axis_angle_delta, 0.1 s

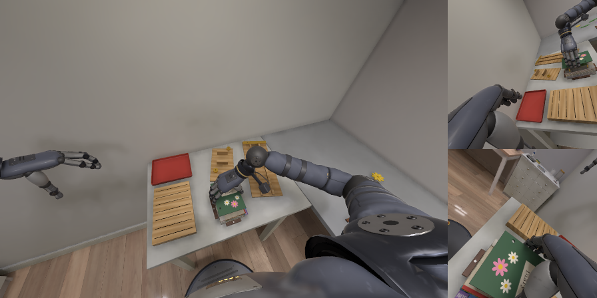R 377 -125 92, -1 0 -100, 1 100 0, 96, tips 15 -13 122, 21 108 123, 4 108 125, -13 108 121, -28 101 104. L 484 315 281, 0 -24 -97, -51 84 -21, 96, tips 15 12 123, 21 -106 124, 4 -106 125, -13 -107 122, -28 -104 102. Base. Camera 125 -25 671, 64 -21 -74, -31 -95 0

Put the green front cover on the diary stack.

right position: -0.3 0.1 -1.0; rotation: -0.25 0.51 0.82 1.1; gripper: 9.1; thumb: -0.1 0.8 0.2; index: 0.0 -0.5 0.2; middle: 0.0 -0.2 0.0; ring: 0.0 0.0 0.0; little: 0.0 0.1 -0.1
left position: 0.0 0.0 0.0
base: 0.0 0.0 0.0
